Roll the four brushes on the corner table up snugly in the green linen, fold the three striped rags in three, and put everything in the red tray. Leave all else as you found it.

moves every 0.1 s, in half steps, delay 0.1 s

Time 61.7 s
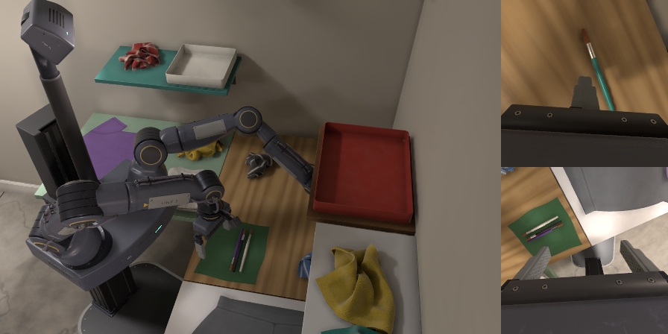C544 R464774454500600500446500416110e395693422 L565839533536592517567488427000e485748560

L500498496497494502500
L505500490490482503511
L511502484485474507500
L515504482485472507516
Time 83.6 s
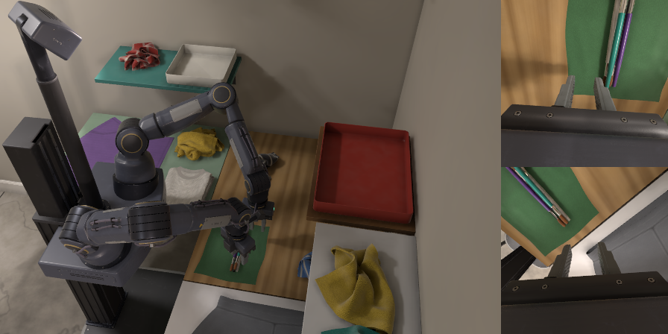C544 R480812467501600504570502429040e432708420 L494834513499600496402500520029e465734575

R515540517499474498495 L503504501
R513542518502476499500 L505506501
R516542518502478499500 L505508501
R516544518499478498500 L504508500
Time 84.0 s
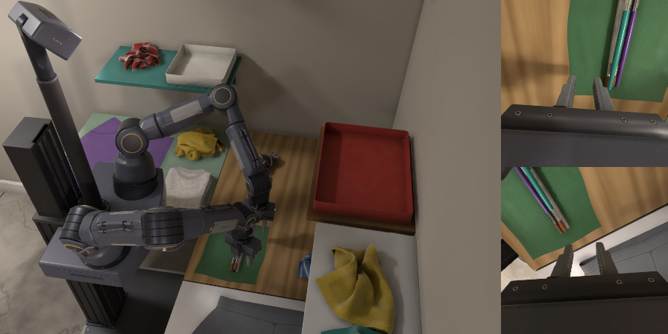C544 R483821470500600504583502444035e439715422 L495835513499600497402500520026e465735574

R515544521499476498496 L504510500
R515542521499476498500 L504510500
R514542519499478498497 L505510501
R514540519501478497500 L505510501
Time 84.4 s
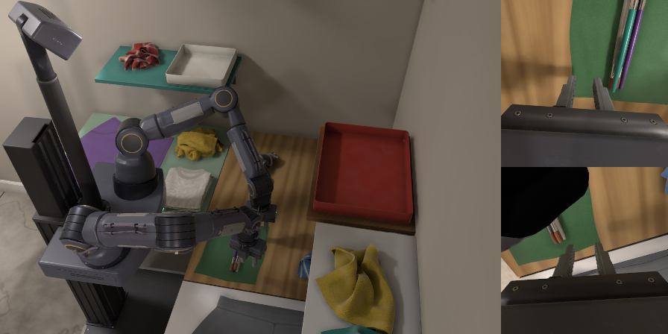C544 R487831475501600503591501459028e445724426 L497838513499600497402500521026e466736574

R513536518502476499500 L503510501
R512532516500476500500e517542508 L502508499
R510528513499478498500 L503506501
R504516507501488497500 L503502501
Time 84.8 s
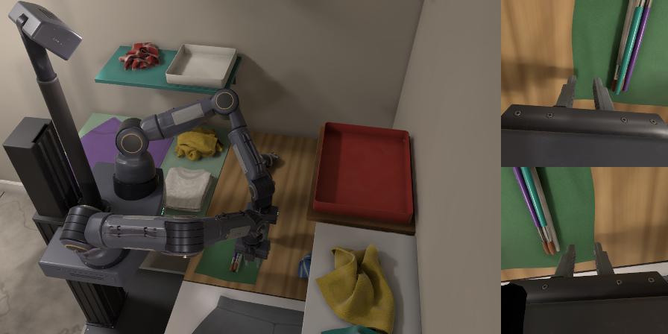C544 R490839478500600503597500476028e449732429 L498840513499600497402500520026e467738573

R501504502502496499497 L500500500
R498498501500500500500
hold
hold
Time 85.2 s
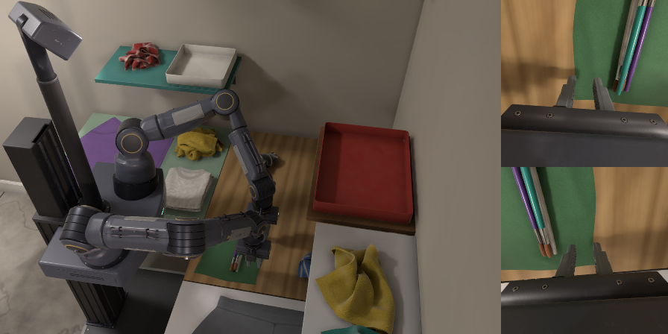C544 R491840479501600504598500479025e450734429 L498841513499600497402500520026e467739573

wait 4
R497498499
hold
R497498499
hold
hold
R498512501 L497510499
R497524502497500499500 L496524500502500499500
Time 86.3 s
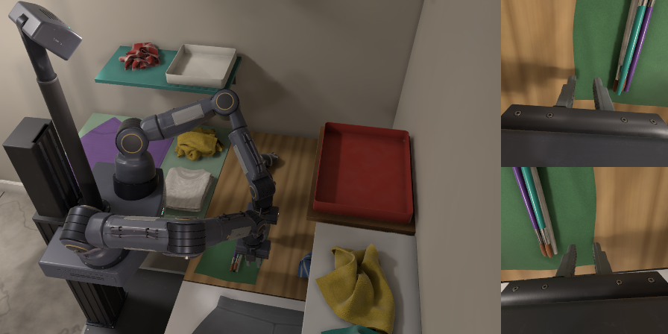C544 R491840479501600503598500479025e450734429 L498841513500600497402500520026e467739573

R497530502 L496530500
R497526502498500501500 L496528500503500501500
R497522499 L497522499
R498516501 L497514499e503518498
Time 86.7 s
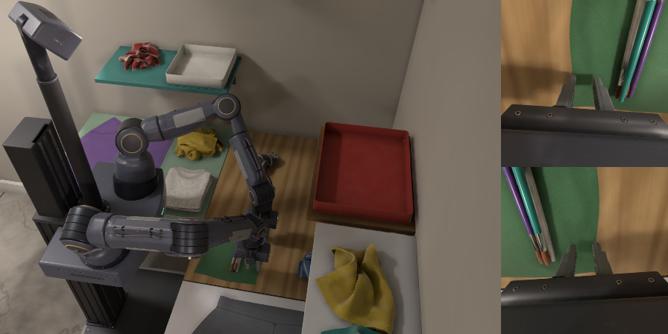C544 R490847480500600502598500479025e451738432 L498847513499600498402500521026e468742571

R498510501 L498508501
R497508499 L498506501
L497504499
hold
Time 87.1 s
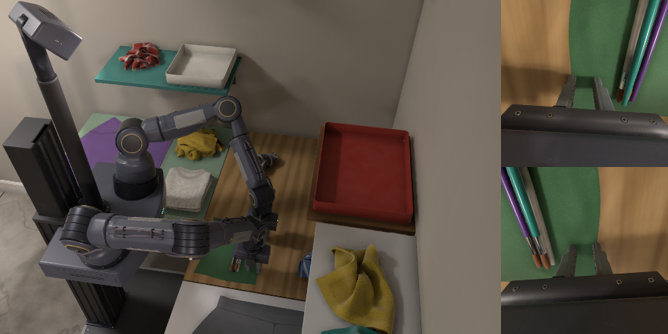C544 R490849480500600502598500479025e452740432 L498849513499600498402500521026e468744571

hold
R499502498500500500496 L497502499500500500496
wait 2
R497502499 L497502499500500500497
hold
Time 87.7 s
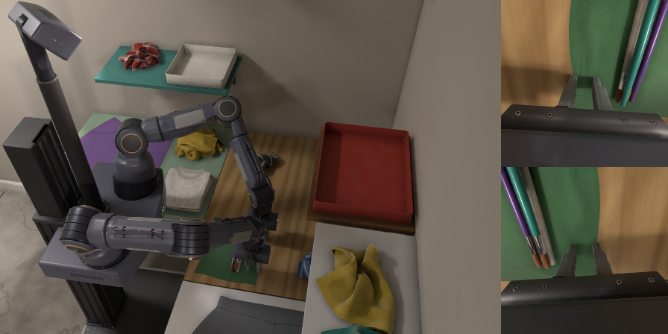C544 R491849480501600502598500479021e452740432 L498849513500600498402500520022e468744571

hold
R497502499500500500496 L497502499500502500497
hold
hold
